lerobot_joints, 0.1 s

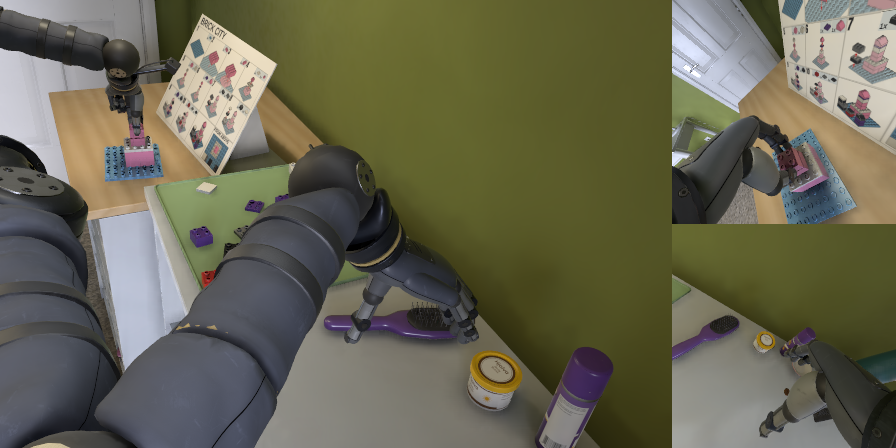R joints 67 109 -56 135 -108 73 -119, 370 -450 1051, 0 0 -100, 88 -48 0, 96, tips 15 -12 123, 21 106 124, 4 106 125, -13 107 122, -28 104 102. L joints 89 68 -105 100 50 -82 105, 536 471 896, 1 0 -100, -43 -90 -1, 25, tips 14 -26 124, 24 -66 125, 5 -66 125, -10 -43 56, -22 -42 51. Torso joints 677. Base. Camera -37 -701 1492, 62 56 -56, 71 -70 9
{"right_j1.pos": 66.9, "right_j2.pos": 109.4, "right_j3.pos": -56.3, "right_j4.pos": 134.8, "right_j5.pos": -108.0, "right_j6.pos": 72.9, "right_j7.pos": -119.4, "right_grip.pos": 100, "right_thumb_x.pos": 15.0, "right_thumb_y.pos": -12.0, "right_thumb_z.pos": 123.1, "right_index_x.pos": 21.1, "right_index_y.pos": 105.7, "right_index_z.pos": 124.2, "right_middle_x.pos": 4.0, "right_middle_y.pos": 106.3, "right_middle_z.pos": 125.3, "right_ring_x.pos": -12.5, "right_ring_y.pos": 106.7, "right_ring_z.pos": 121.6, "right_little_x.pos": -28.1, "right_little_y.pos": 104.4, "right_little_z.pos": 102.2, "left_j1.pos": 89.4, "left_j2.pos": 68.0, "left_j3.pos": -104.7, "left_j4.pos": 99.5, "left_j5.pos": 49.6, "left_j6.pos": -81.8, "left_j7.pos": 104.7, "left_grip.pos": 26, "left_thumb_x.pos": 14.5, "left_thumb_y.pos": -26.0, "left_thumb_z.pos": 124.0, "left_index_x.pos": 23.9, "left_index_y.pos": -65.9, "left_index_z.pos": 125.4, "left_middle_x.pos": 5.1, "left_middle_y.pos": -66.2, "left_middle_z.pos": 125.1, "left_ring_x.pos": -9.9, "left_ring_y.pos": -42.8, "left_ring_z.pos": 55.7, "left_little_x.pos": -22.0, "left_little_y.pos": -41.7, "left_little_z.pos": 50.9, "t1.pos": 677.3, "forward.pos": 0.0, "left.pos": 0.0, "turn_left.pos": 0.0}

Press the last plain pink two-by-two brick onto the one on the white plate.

{"right_j1.pos": 66.9, "right_j2.pos": 109.3, "right_j3.pos": -56.2, "right_j4.pos": 134.8, "right_j5.pos": -108.0, "right_j6.pos": 72.9, "right_j7.pos": -119.4, "right_grip.pos": 100, "right_thumb_x.pos": 14.9, "right_thumb_y.pos": -12.0, "right_thumb_z.pos": 123.1, "right_index_x.pos": 21.1, "right_index_y.pos": 105.6, "right_index_z.pos": 124.3, "right_middle_x.pos": 3.9, "right_middle_y.pos": 106.3, "right_middle_z.pos": 125.3, "right_ring_x.pos": -12.6, "right_ring_y.pos": 106.7, "right_ring_z.pos": 121.6, "right_little_x.pos": -28.2, "right_little_y.pos": 104.3, "right_little_z.pos": 102.2, "left_j1.pos": 89.2, "left_j2.pos": 67.9, "left_j3.pos": -104.7, "left_j4.pos": 99.6, "left_j5.pos": 49.5, "left_j6.pos": -81.8, "left_j7.pos": 105.1, "left_grip.pos": 11, "left_thumb_x.pos": 20.2, "left_thumb_y.pos": -66.1, "left_thumb_z.pos": 105.1, "left_index_x.pos": 21.3, "left_index_y.pos": -44.6, "left_index_z.pos": 117.4, "left_middle_x.pos": 4.9, "left_middle_y.pos": -45.7, "left_middle_z.pos": 115.9, "left_ring_x.pos": -10.1, "left_ring_y.pos": -43.0, "left_ring_z.pos": 55.6, "left_little_x.pos": -21.6, "left_little_y.pos": -41.7, "left_little_z.pos": 50.8, "t1.pos": 677.2, "forward.pos": 0.0, "left.pos": 0.0, "turn_left.pos": 0.0}
